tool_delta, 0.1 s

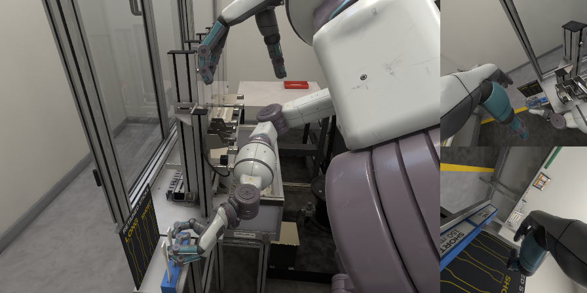R -159 584 494, -100 5 3, -3 7 -100, 10, tips 24 37 134, 26 80 136, 9 54 93. L 45 132 522, 0 100 0, 100 0 4, 119, tips 21 14 152, 30 -130 154, 6 -130 154. Base. Camera 984, -1 50 87, 100 3 0

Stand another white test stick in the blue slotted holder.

R501500488500500500499t500500500i499500500m500500500 B500500500
